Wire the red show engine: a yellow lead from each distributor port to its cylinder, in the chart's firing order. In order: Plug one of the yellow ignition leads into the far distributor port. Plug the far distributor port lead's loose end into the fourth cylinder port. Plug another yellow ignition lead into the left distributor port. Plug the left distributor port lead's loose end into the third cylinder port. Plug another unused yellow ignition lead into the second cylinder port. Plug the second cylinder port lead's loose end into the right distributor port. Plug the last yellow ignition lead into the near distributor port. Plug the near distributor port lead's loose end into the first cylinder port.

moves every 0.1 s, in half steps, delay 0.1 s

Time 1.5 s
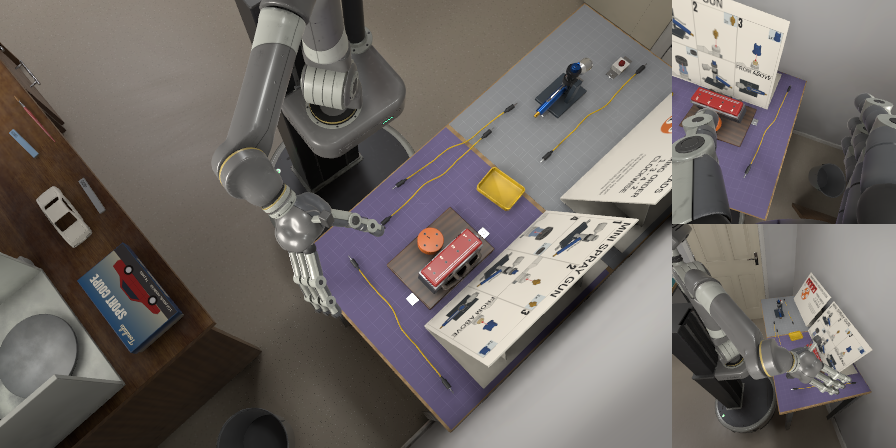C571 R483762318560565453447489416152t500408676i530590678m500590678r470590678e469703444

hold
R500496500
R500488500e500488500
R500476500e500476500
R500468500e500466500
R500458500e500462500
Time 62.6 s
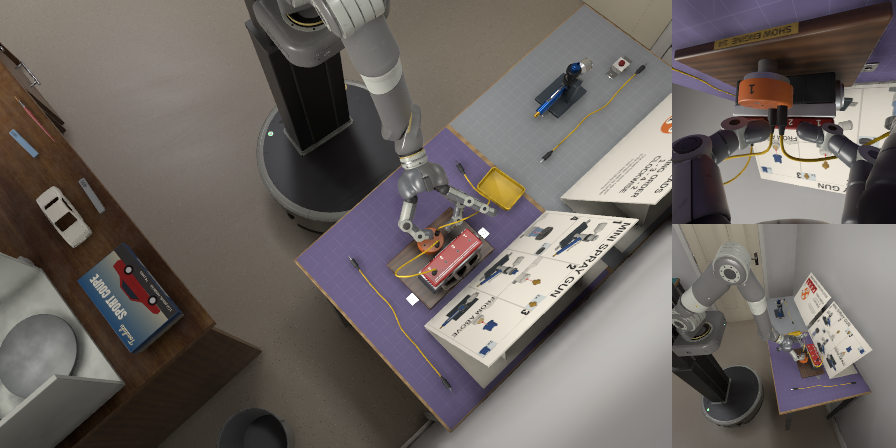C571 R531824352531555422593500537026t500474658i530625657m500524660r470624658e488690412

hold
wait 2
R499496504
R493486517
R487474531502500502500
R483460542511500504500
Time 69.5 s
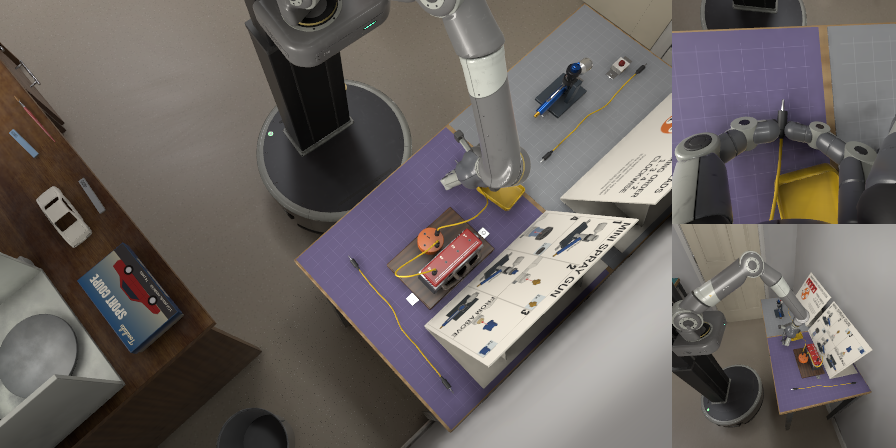C571 R550844401483591538583492555004t500483658i530624658m500511660r470623658e530707432

R500496500t500511493i500492506m500483489r500492506
R500492500t500509495i500492506m500486492r500492506
R500484500t500508496i500492505m500488494r500492506
R500478500i500492505r500492505
R500472500i500492505r500492505
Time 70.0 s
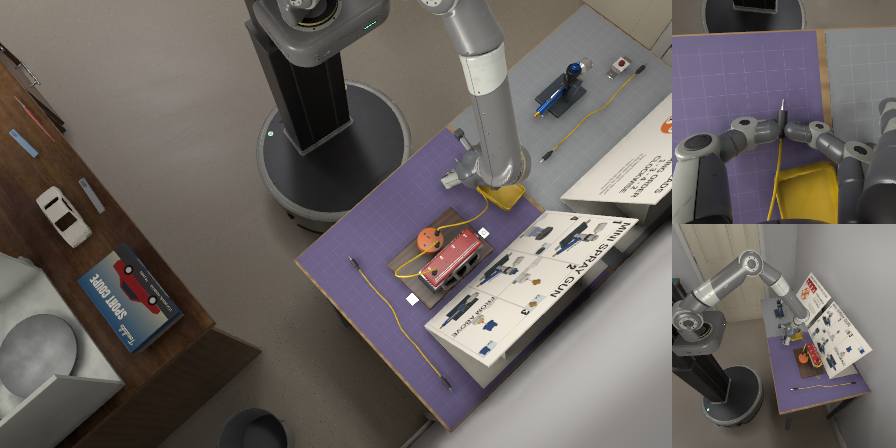C571 R550841401483591538583492555004t500483658i530610668m500511660r470611668e530706432

R498470500i500492505r500495503
R498480500i500492505r500494503
Ri500492504
hold
Ri500496502m500488493r500496502
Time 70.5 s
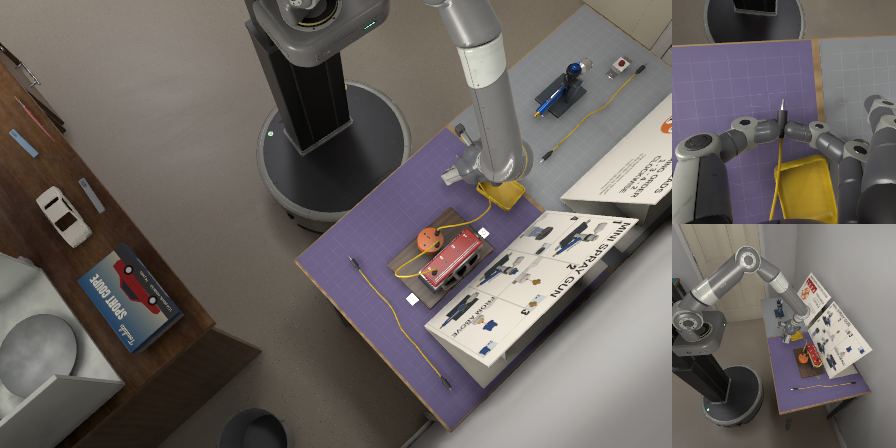C571 R550836401483591538583492555004t500484658i530598675m500511661r470601674e528702433

R500496498i500497501r500495502
R498482488
R494464477498502498500e491484506
R488446466485508497500
R487432460471514497500
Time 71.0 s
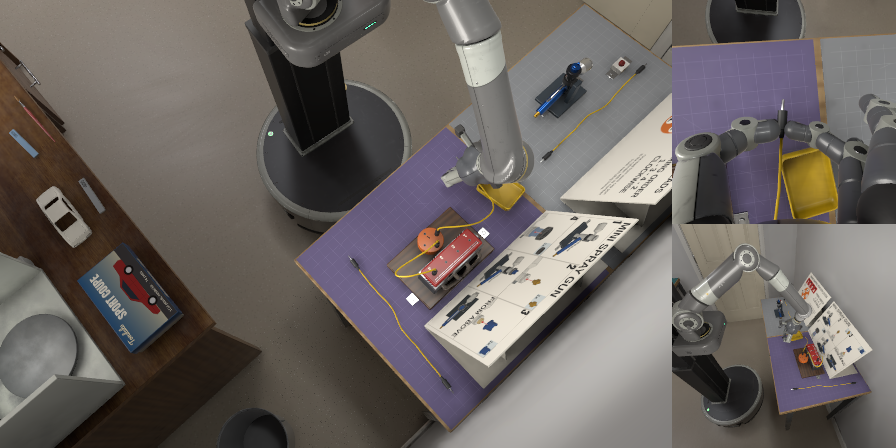C571 R549831397484592537584493554004t500484658i530594676m500511661r470595676e527700434

R488428453459520495500t500509494m500486491r500499500
R487436448452522494500t500510493m500483489
R488448445448524495500t500512493m500481488
R492458443446526495500t500513492m500479486
R494468442446526493500t500515491m500477484e509480576
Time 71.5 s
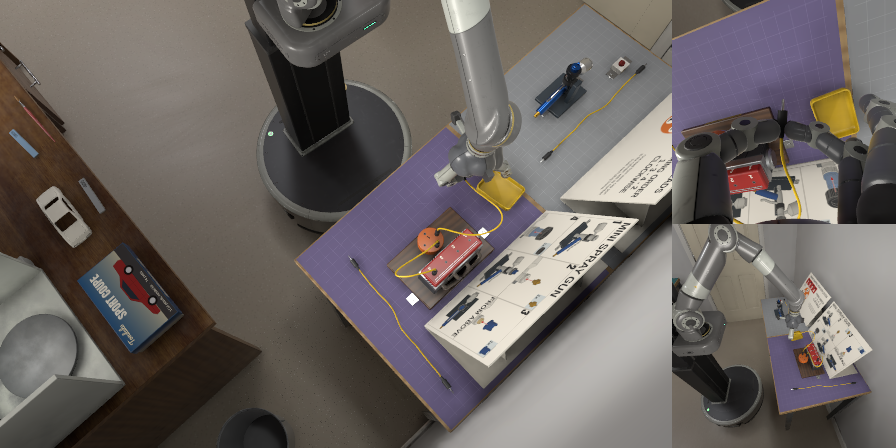C571 R546814382493600498593507535004t500484658i530594676m500511660r470594676e519682450

R496476440444524494500t500516490m500476483
R496484440444524496500t500517490m500475483
R497492438444526496500t500517489
R495496434444526496500
R492496432444524496500
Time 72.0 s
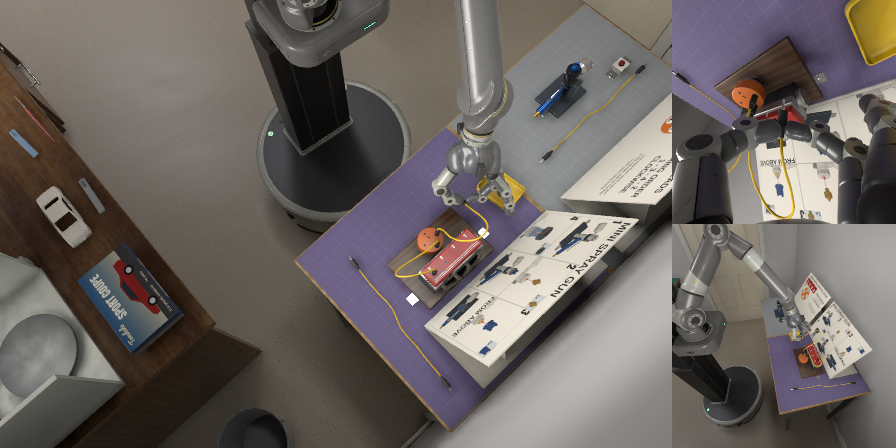C571 R545809364493587451599511505003t500484659i530594676m500511661r470594676e527684469

R488498433450520495500
R485502438455518496500e573610544
R479504437459518497500
R472508432465514496500
R468512435473510499500m500474482
